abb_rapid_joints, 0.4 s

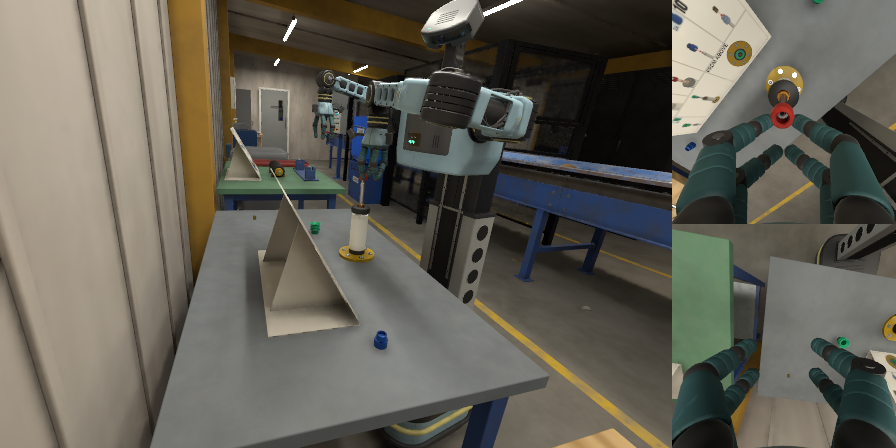R joints 72 130 -55 121 -69 102 89, 219 -505 351, 0 0 -100, 5 100 0, 56, tips 18 -36 131, 19 36 131, -19 36 131, -19 -36 131. L joints 93 15 -83 121 -84 95 -43, 290 -19 265, 2 0 -100, -85 -52 -1, 17, tips 19 15 132, 19 -18 132, -19 -9 129, -19 9 129. Torso joints 709. Base. Camera 817 717 401, -47 -83 -31, -88 47 6
T_ROB_R: MoveAbsJ [72.1,130.2,-55.0,121.3,-68.9,101.5,89.4], vmax, fine, tool0;
T_ROB_R: g_MoveTo 55.6;
T_ROB_R: Set_thumb [18.5,-35.9,130.8];
T_ROB_R: Set_index [18.6,35.9,131.2];
T_ROB_R: Set_middle [-18.6,36.3,130.8];
T_ROB_R: Set_ring [-18.6,-36.2,130.9];
T_ROB_L: MoveAbsJ [93.1,15.3,-83.1,120.7,-84.4,95.4,-42.8], vmax, fine, tool0;
T_ROB_L: g_MoveTo 16.8;
T_ROB_L: Set_thumb [18.6,14.8,131.5];
T_ROB_L: Set_index [18.6,-18.2,131.5];
T_ROB_L: Set_middle [-18.6,-8.7,129.0];
T_ROB_L: Set_ring [-18.6,8.5,129.0];
Set_torso [709.1];
Set_base [0.0,0.0,0.0];

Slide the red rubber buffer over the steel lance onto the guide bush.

T_ROB_R: g_MoveTo 55.7;
T_ROB_R: Set_thumb [18.5,-35.7,130.8];
T_ROB_R: Set_index [18.6,36.4,131.3];
T_ROB_R: Set_middle [-18.6,36.5,131.0];
T_ROB_R: Set_ring [-18.6,-36.6,131.2];
T_ROB_L: MoveAbsJ [92.1,15.6,-84.5,121.3,-86.0,94.4,-42.8], vmax, fine, tool0;
T_ROB_L: g_MoveTo 1.6;
T_ROB_L: Set_thumb [18.6,9.6,130.2];
T_ROB_L: Set_index [18.6,-8.9,128.5];
T_ROB_L: Set_middle [-18.6,-9.1,129.2];
T_ROB_L: Set_ring [-18.6,8.4,129.2];
Set_base [0.2,0.0,0.0];
